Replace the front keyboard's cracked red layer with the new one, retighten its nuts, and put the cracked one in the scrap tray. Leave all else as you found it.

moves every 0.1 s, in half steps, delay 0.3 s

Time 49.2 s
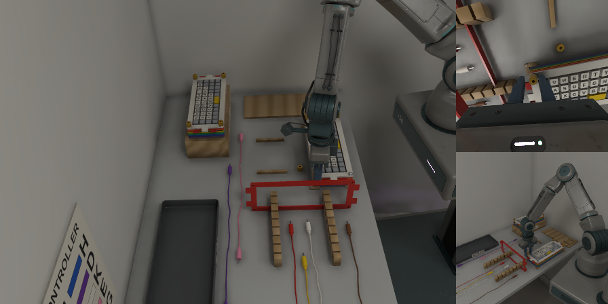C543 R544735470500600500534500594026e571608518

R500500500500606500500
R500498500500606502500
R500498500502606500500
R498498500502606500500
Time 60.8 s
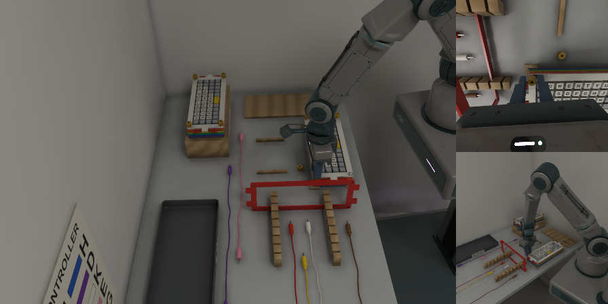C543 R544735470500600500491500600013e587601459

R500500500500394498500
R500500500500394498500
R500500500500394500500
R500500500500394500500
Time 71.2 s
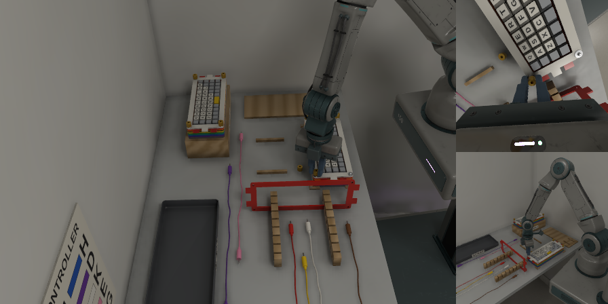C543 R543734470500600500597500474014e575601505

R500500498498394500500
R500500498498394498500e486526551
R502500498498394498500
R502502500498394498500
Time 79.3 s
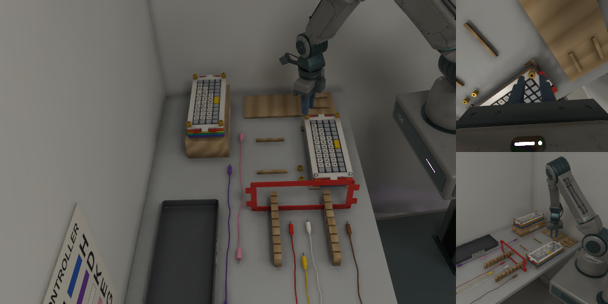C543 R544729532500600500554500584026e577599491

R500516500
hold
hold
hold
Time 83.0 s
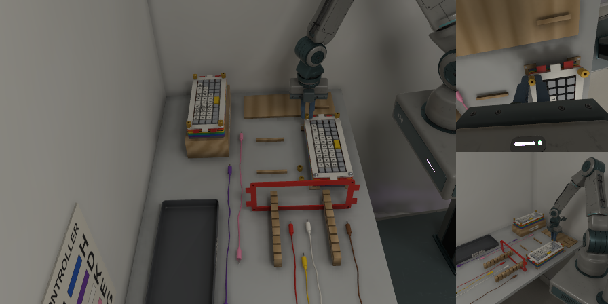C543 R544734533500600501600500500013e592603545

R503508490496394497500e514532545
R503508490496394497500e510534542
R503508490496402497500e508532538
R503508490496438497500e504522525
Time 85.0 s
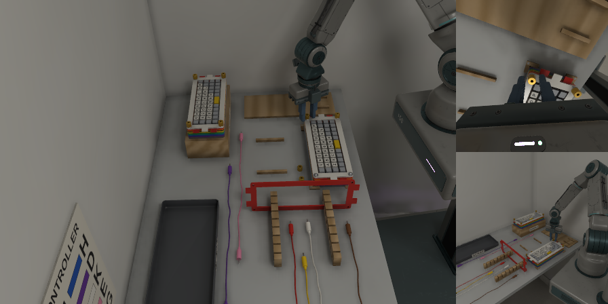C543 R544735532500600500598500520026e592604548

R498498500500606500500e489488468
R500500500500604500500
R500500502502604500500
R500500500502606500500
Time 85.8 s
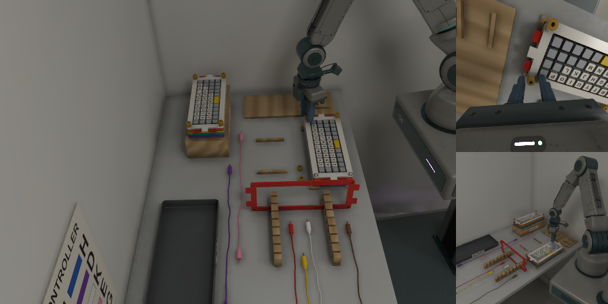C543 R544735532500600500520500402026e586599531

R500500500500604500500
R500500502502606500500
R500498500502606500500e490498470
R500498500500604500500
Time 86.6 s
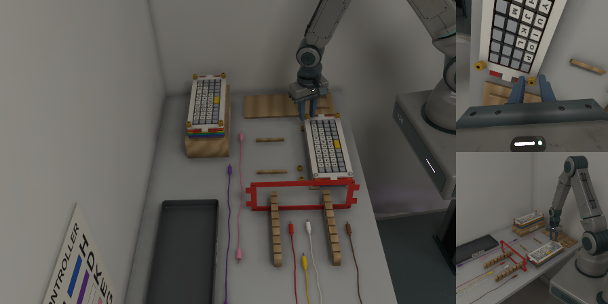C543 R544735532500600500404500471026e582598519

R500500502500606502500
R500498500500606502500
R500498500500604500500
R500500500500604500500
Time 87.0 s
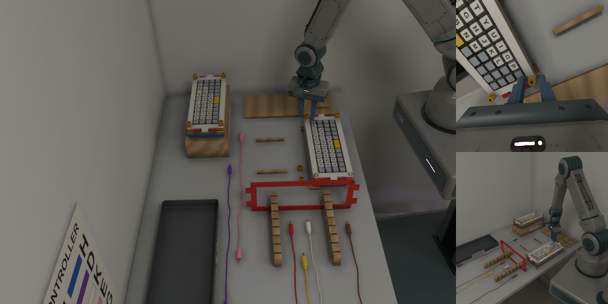C543 R544735532500600500417500555026e578598509

R500500500500606500500
R500500500502606500500e489508466
R500500500502604502500
R500500502500598502500
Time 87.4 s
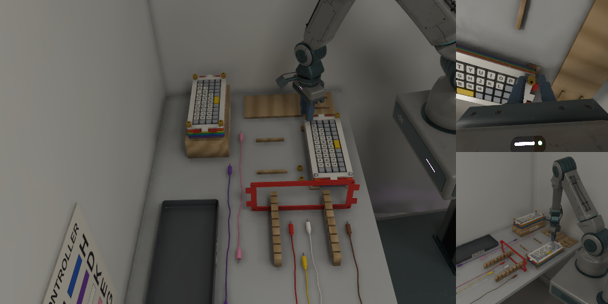C543 R544735532500600500480501598026e575600500

R500500500500562500500
R500500500500522500500
R500500500
hold
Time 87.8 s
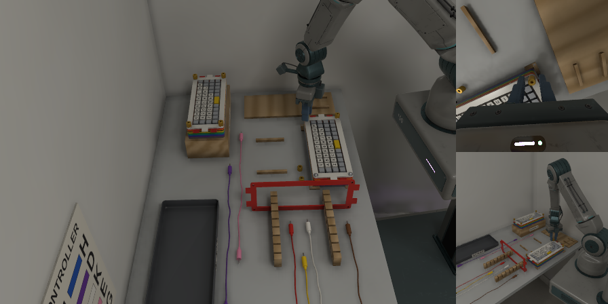C543 R544735532500600500551500586026e573602494

R500500500500498500474
R500500500500494500500
R500500500500482500500
R500500500500448498500
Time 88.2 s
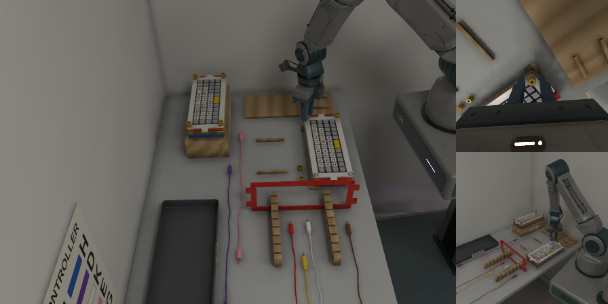C543 R544735532500600500554500584026e573602494

R500500500500414498500
R500500500500398500500
R500500500500394500500
R502500502500394498500
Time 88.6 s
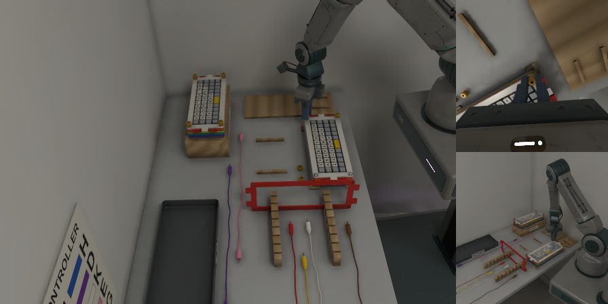C543 R544735532500600500530500595014e574601498

R502500502500394498500
R500500502500394498500
R500500502500396498500
R500500502498396498500
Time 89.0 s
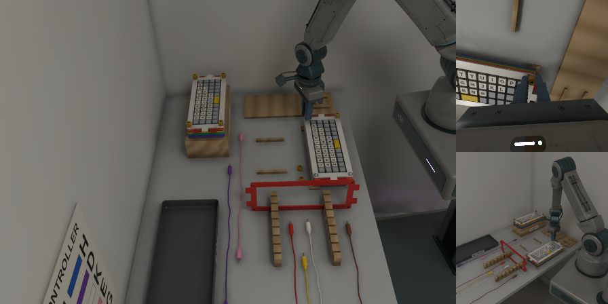C543 R544735532500600500453500588014e577599505

R499500504498394498500
R499500504500394500500
R499500504500394500500
R499500504500394500500e514500541
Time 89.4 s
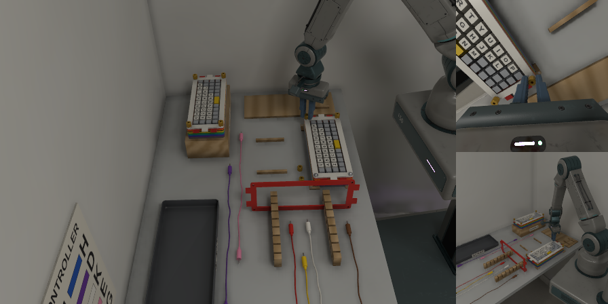C543 R544735532500600500408500539014e579598511

R497500504500396500500
R498500502500396500500
R498500502500394500500
R498500502500394498500
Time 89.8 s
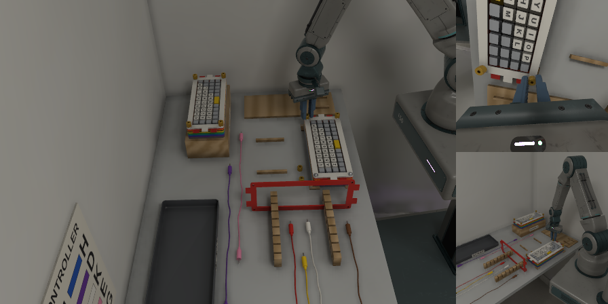C543 R544734532500600500412500453014e583597521

R498500502500394498500
R498502502500394500500
R498502502498394500500
R498502502498394500500
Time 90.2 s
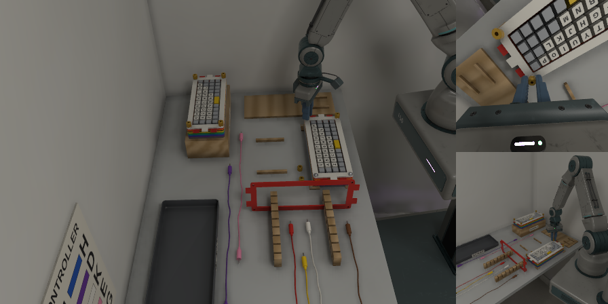C543 R544734532500600500470500405014e585598528

R498502500498394500500e515512545
R498502500500394500500
R498502500498394500500
R498502500498394500500
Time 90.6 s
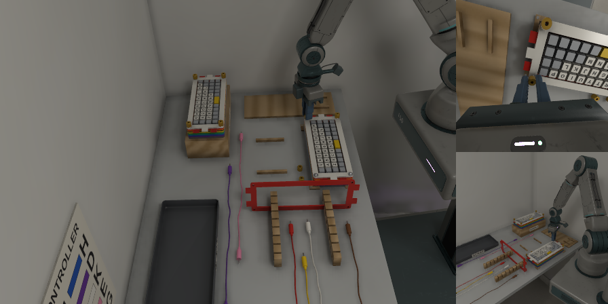C543 R544734532500600500547500412014e588600536

R498502498498394500500
R498502498498394500500
R498502498498394500500e517524547
R500502498498394500500
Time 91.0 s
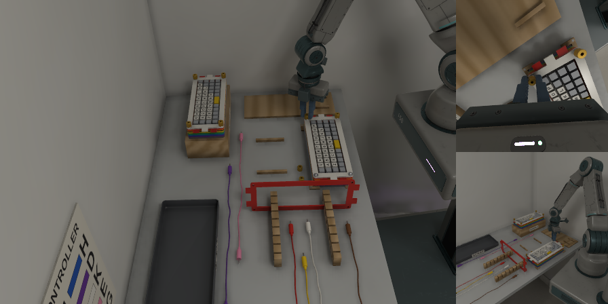C543 R544734533500600500596500471014e592602544

R500502498498396500500
R500502498498396500500
R500502498498394500500
R500502498498392500500e515532545
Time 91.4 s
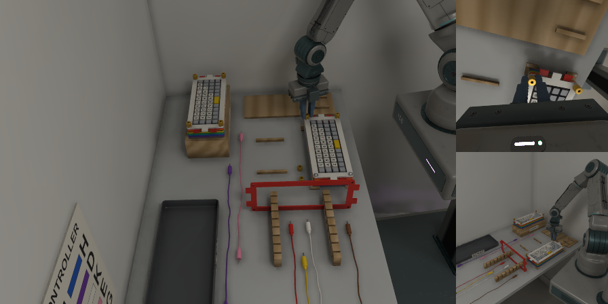C543 R544734533500600500592500538014e594606551

R500502498498400500500
R500502498498438500500
hold
hold
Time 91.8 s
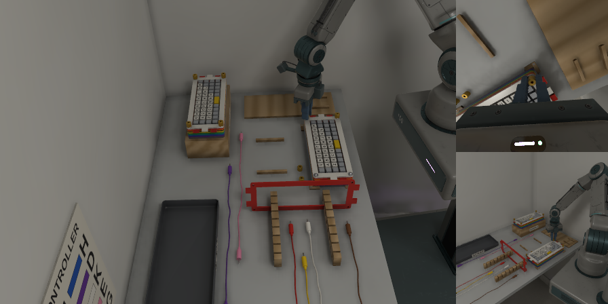C543 R543734533500600501538500592014e598611559

hold
R502502498498506498512
R502502498498518498500
R500502500500552500500
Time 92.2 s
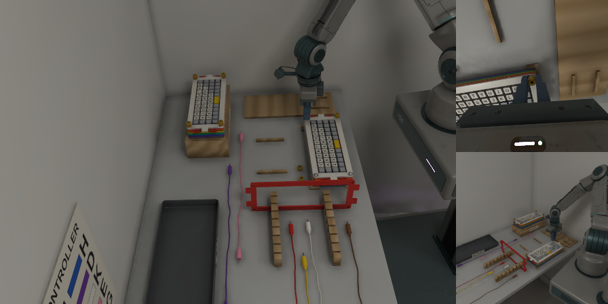C543 R543734533499600501512500599014e599613562

R500500500502586500500
R500500500502604500500
R500500500500606500500e489478468
R500498500500606500500
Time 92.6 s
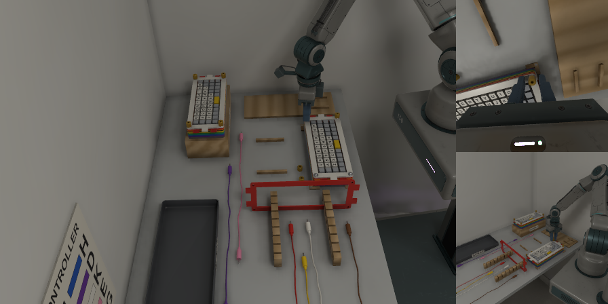C543 R544734533500600500537500593026e597610558

R500498500502606500500
R500498500502606500500
R500500500500606500500
R500500502500606500500e485486465
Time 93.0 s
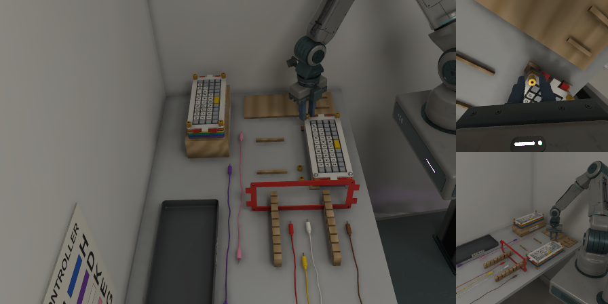C543 R544734533500600500592500539026e594605550

R500500500502606500500
R500500500502606500500
R500500500500606500500
R500498500500606500500
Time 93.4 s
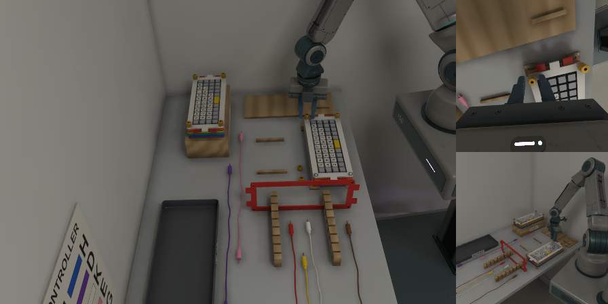C543 R544734533500600500593500462026e591601542

R500500500500606500500
R500500500500606500500
R500500500500604500500e488494470
R500500500500604500500
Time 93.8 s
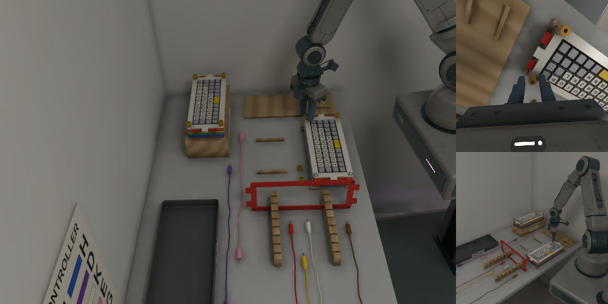C543 R544734532500600500539500408026e587599533

R500500500500606500500
R500498500502606500500
R500498500502606500500
R500500500500604500500
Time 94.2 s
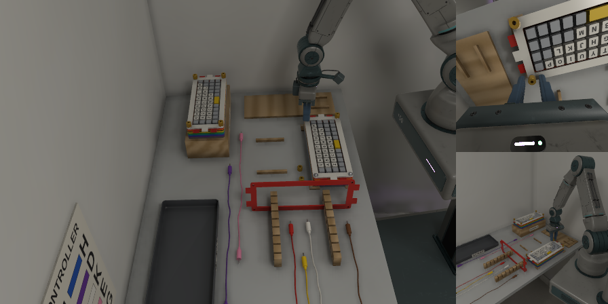C543 R544734532500600500462499407026e584598526

R500500500500604500500
R500500500500606500500
R500500500500606500500e490500472
R502500500502604500500
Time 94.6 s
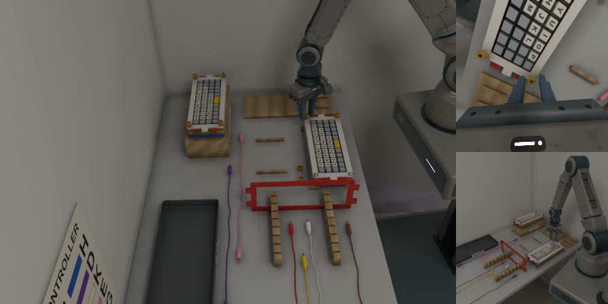C543 R544734532500600500408500461026e582597518

R502500502502604500500
R500500498500606502500
R500500500500606502500
R500500502502606500500
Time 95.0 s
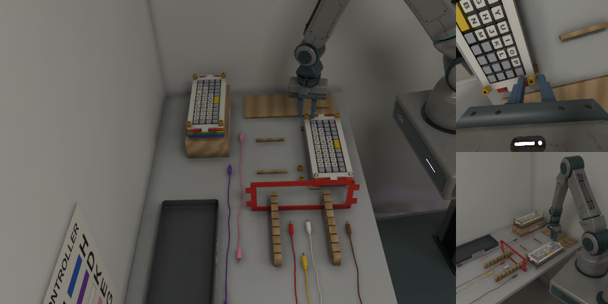C543 R544734532500600500407500538026e579598511

R500500500502604500500
R500500498500604502500e491508468
R500500500500606502500
R500500500500606500500
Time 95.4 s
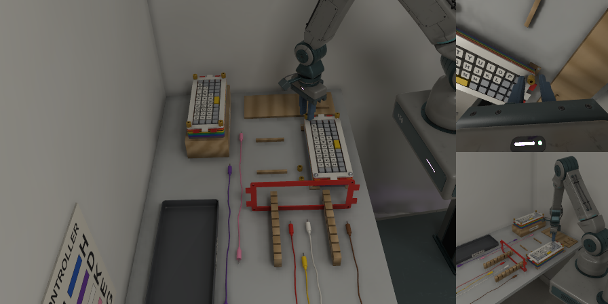C543 R544735532500600500462500593026e576599502

R498500498500598500500
R500500500502562500500
hold
R502500500500502500500
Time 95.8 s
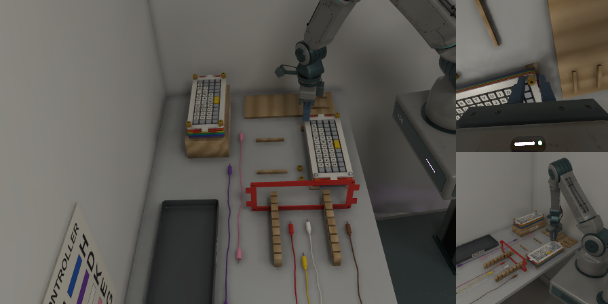C543 R544735532500600499538500592026e573602494

hold
R500500500500498500474
R500500500500494500500
R500500500500482500500e504494515
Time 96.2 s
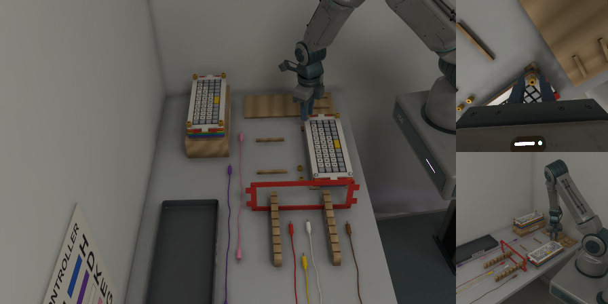C543 R544735532500600500554500584026e573602493

R500500500500448500500
R500500500500414498500
R500500500500398498500
R500500500500394498500
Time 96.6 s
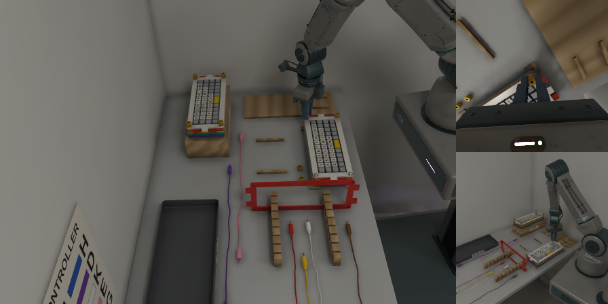C543 R544735532500600500549500587013e573602494

R500500502498394500500
R500500502498394500500
R500500502500394500500
R500500502500394498500
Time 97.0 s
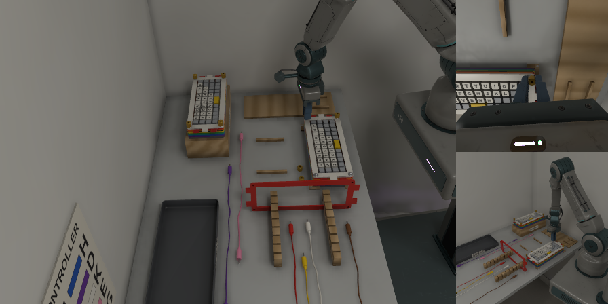C543 R544735532500600500472500596013e577599504

R500500502500396498500
R500500502500396500500
R500500502500394500500e516498543
R500500502498394500500
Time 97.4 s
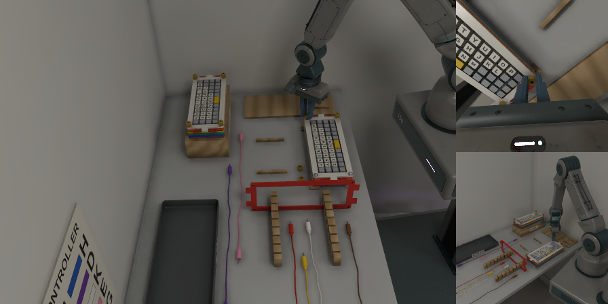C543 R544734532500600500412500548013e579598511

R498500502498394500500
R498500502500394498500
R498500502500394500500
R498500502500396500500
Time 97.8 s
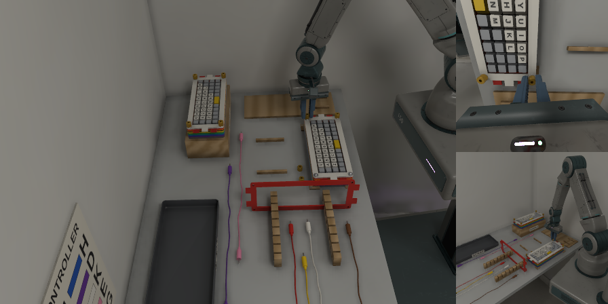C543 R544734532500600499404500472013e583597520

R498500502500396500500
R498500502500394500500
R498502502500394500500
R498502502500394500500
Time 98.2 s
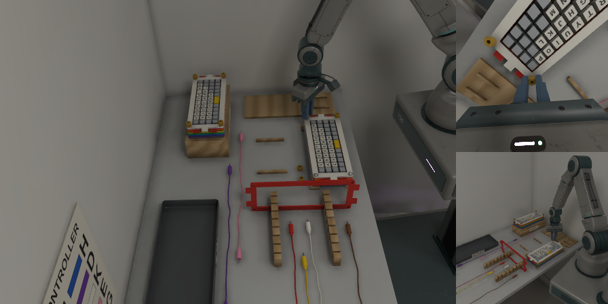C543 R544734532500600500452500412013e585598526

R498502502500394500500
R498502500498394500500
R498502500498396498500e515514547
R498502500500396500500
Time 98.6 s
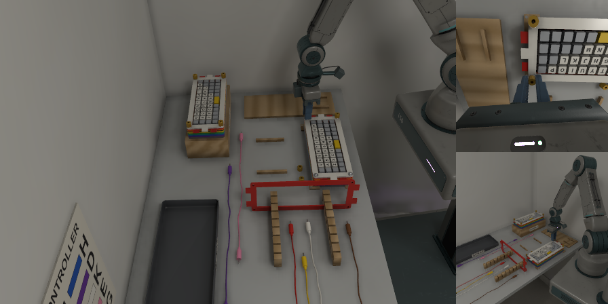C543 R544734532500600500519500402013e587599532

R498502500498394500500
R498502500498394500500
R498502500498394500500
R498502498498394500500
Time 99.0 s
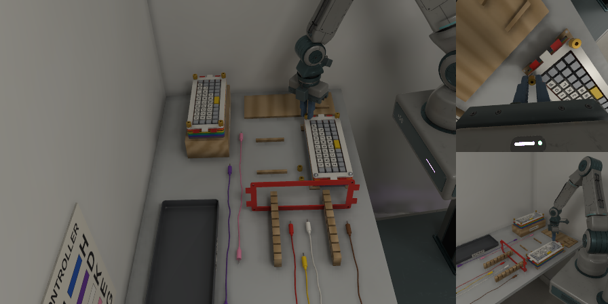C543 R544734533500600500588500452013e591602543

R498502498498394500500
R498502498498394500500e517526547
R500502498498394500500
R500502498498394500500
